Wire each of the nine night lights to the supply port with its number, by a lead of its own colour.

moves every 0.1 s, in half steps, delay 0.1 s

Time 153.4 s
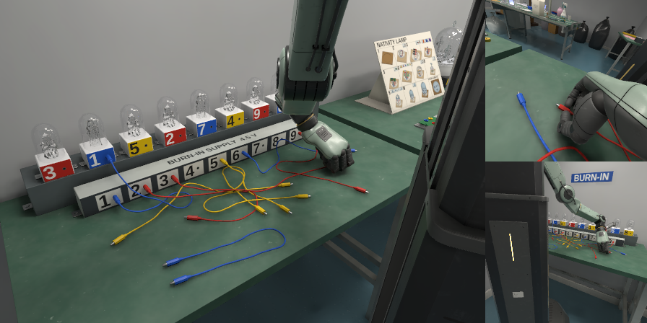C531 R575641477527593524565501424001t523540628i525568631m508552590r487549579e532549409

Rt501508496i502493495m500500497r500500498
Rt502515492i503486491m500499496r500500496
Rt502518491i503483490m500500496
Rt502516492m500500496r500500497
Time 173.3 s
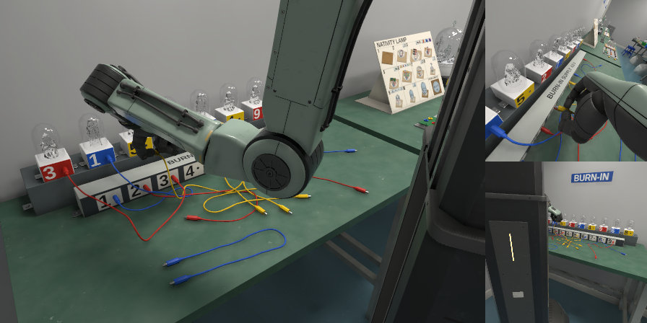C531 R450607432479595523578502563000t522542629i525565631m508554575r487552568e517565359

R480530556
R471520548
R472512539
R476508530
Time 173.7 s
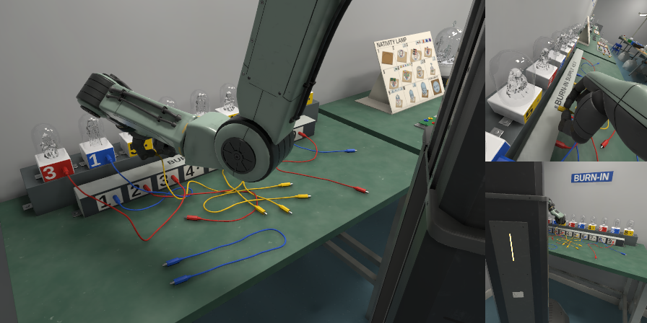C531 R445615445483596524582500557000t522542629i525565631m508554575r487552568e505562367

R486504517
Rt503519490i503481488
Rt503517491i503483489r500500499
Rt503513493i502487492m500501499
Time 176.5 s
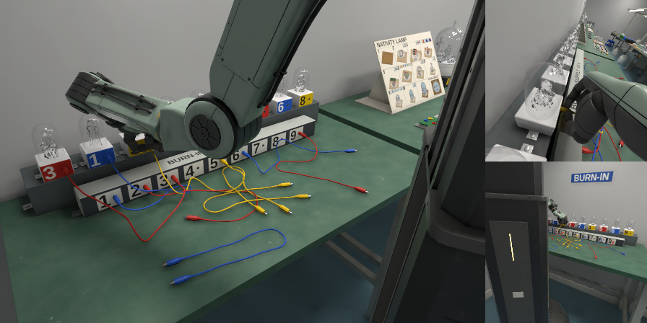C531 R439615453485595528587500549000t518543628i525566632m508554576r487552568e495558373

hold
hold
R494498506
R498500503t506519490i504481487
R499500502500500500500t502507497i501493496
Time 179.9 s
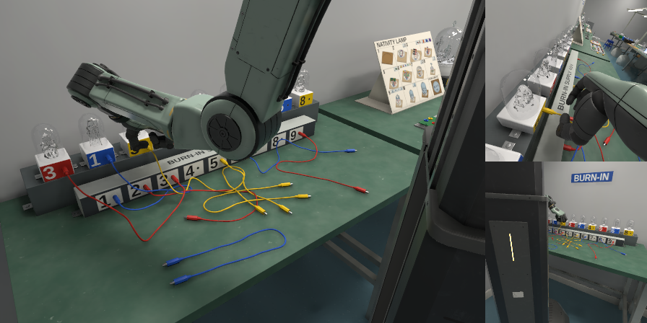C531 R444609446484595529587500549012t522534628i523579631m508552589r487548580e503554368

R500498500
Re500492500
hold
hold
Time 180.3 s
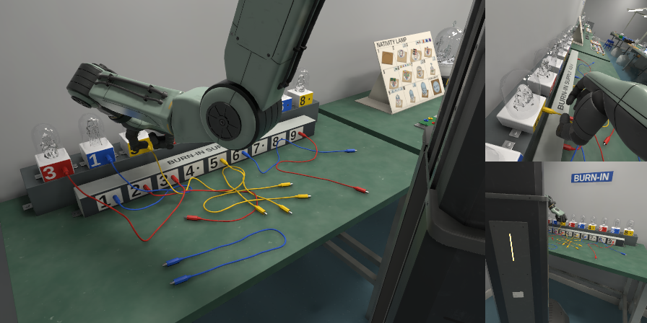C531 R444609446484595528587500549012t522534628i523579631m508552589r487548580e503551368

hold
hold
R518504495500508500500
R538508489500516500500
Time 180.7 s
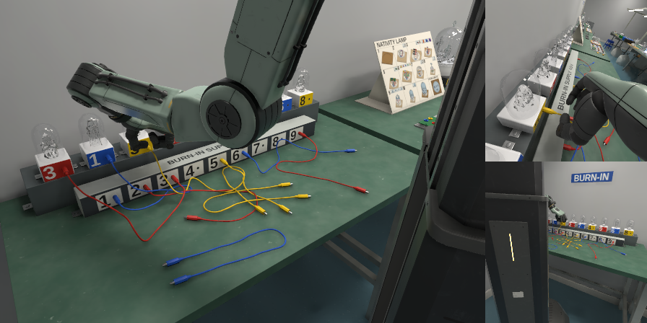C531 R445609446484595529588500548012t522534628i523579631m508552589r487548580e503550368

R560514484500524500500
R582520479500534500500t500499501i500501500
R596524476503540499500
R604526474503544499500t500498500
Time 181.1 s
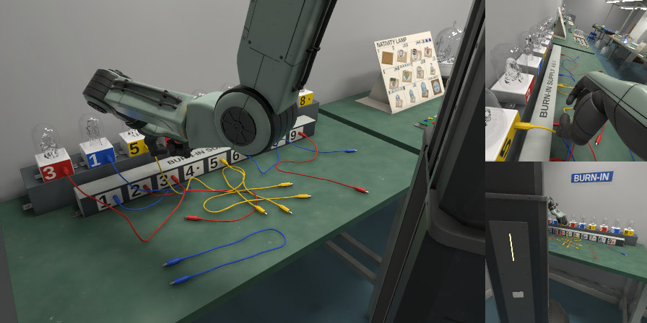C531 R463613441492594533597500524013t522534629i523579631m508552589r487548580e511553364

R607526474500546500500
R606526473500546500500i500501500
R606526473501546498500
R606526473499544497500t501499500
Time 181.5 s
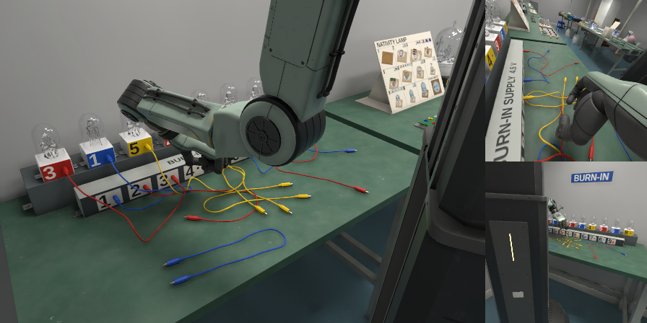C531 R485618436502594534600501493015t522533628i523580631m508552589r487548580e518554361

R604526474499544497500
R606526476501546498500t500499500i500501499
R606526476501546498500
R607526474501544498500t500499500i500502500
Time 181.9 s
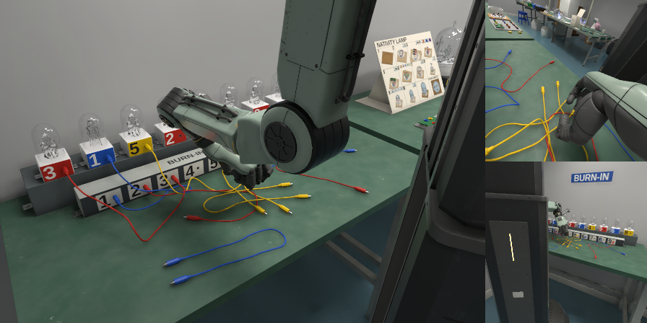C531 R512625429515594531590500456016t522532628i523581630m508552589r487548580e526555356

R598524477501542498500t500499500
R584520480499536497500
R562514485499526497500
R541510491501518498500
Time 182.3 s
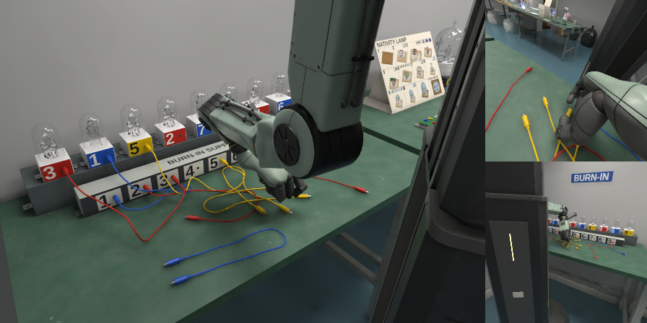C531 R530629425523594526576500435018t522531628i523582631m508552589r487548580e528555353

R519504496
R506500499
hold
hold
hold
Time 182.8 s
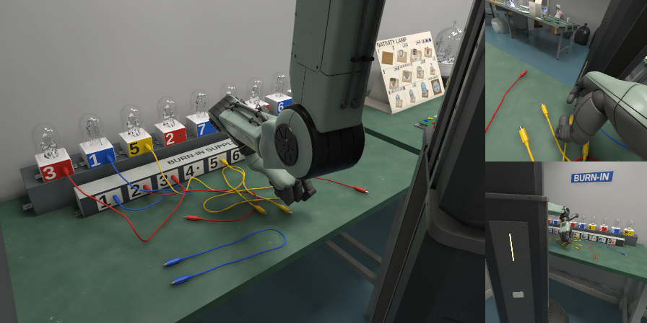C531 R534630424525593526572500431018t522531628i523582631m508552589r487548580e529555353

hold
R509508513500506500500i500499500
R520516525500512500500t500501500
R529524536500516500500t500502499i500498499r500500499
R533528541501518498500t500500501i499500500r500501500
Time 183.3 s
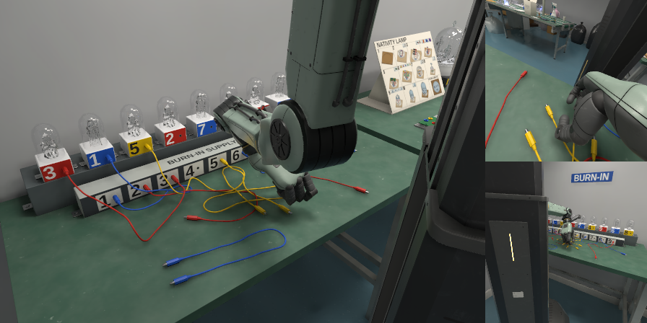C531 R537633427526593524568500426017t522531628i523582630m508552589r487548580e527555356

R527530532501514498500t500500501i500499500r500500501
R518530521500508500500r500500501
R508526510500504500500
R502520501
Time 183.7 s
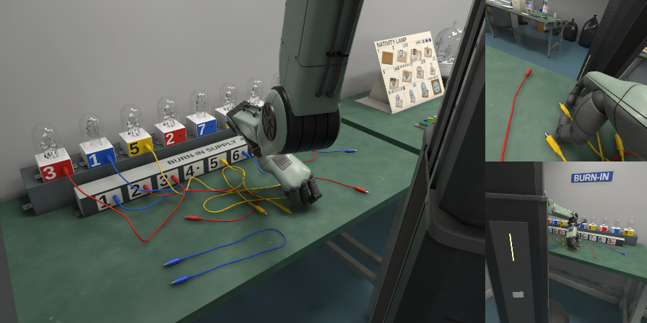C531 R542639434529593521560500420016t522532629i523581630m508552589r487548580e525554367

R499512497
hold
Rt499500500
Rt499501500i500499500
Rt499505500i500495500
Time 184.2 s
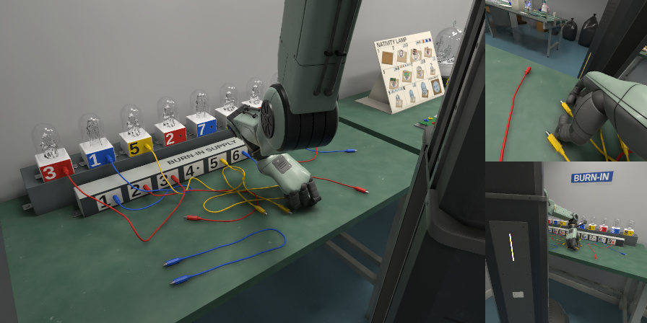C531 R542641434529593522560500420015t523532629i523580630m508552589r487548580e524554368

hold
Ri500495500
Ri500497500
Rt499502500
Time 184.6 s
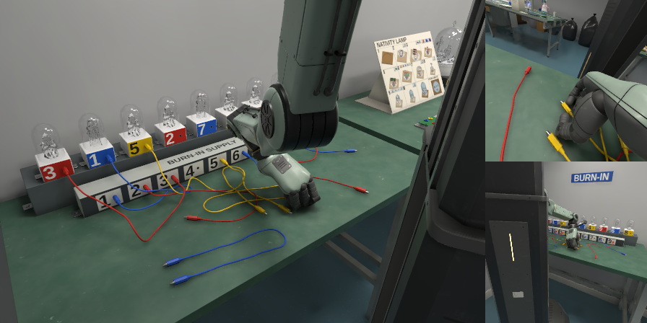C531 R542641434529593522560500420009t523536628i524575630m508552589r487548580e524554368

Rt499502500
Rt500502499i501497499r500500499
Rt501509496i502490495m500500497r500500497
Rt501511495i502488494m500500496r500500496
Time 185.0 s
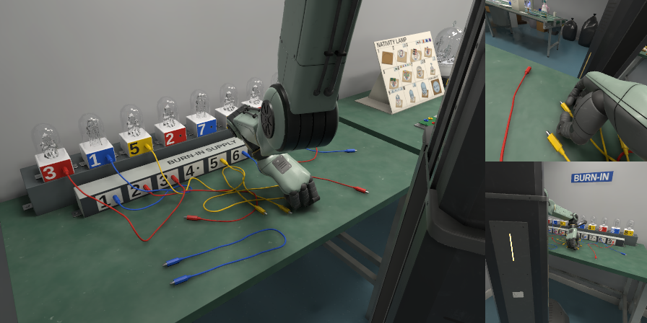C531 R542641434529593522560500420006t523538628i524573630m508552589r487548580e524554368

Rt500508497i501492497m500500496r500500496
Rt500506499m500500496r500500496
Rt500503499i500496499m500500496r500500497
Rt501506498i501493498m500500496r500500497
